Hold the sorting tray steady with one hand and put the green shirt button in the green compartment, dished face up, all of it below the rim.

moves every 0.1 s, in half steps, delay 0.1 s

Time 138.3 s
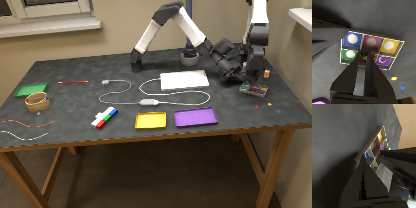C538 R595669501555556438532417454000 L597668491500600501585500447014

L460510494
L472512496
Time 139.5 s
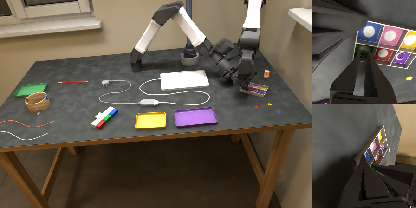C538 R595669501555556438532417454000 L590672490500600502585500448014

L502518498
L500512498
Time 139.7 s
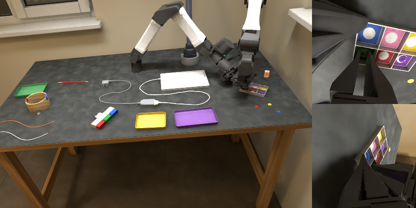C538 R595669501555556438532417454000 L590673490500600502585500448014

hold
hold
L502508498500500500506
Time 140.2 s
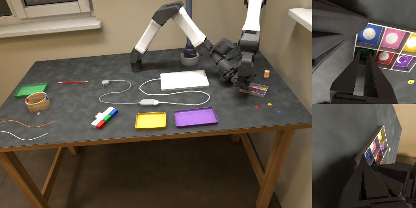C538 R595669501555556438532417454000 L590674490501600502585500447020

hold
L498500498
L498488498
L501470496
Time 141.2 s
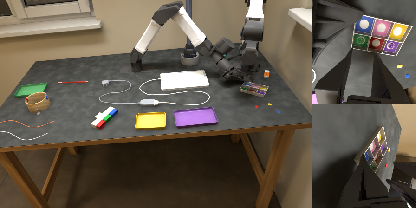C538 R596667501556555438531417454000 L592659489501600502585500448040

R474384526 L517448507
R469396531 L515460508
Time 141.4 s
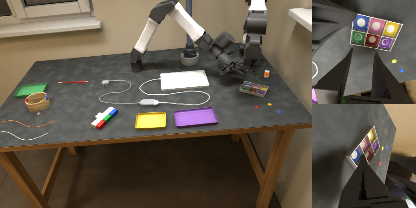C538 R595657502556555438531417454004 L594653489501600502585500448040

R469420531 L511474508
R476450523 L507484505
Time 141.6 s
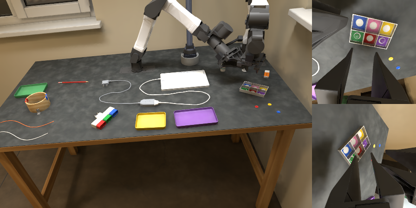C538 R592647505556555438532417455025 L595649490501600502585500448040

R486476512
hold
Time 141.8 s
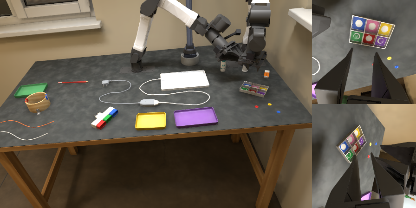C538 R590642507556555438532417454025 L596648490501600502585500448040

L502496500
hold
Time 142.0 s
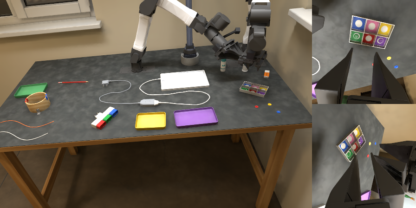C538 R589641508556555438532417454025 L596647490501600502585500448040

hold
hold
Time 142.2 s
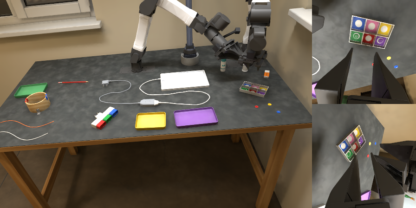C538 R589641508556555438532417455025 L596647490501600502585500448040

hold
hold
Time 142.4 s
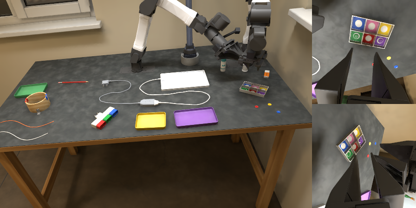C538 R589641508556555438532417455025 L596647490501600502585500448040

hold
hold
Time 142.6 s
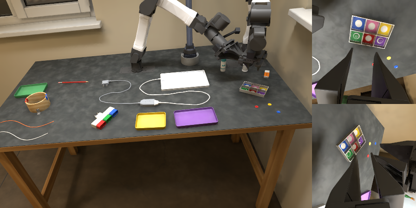C538 R589641508556555438532417455025 L596647490501600502585500448040

hold
hold
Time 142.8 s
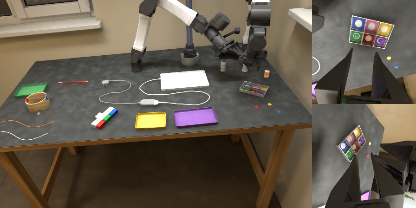C538 R589641508556555438532417455025 L596647490501600502585500448040

done
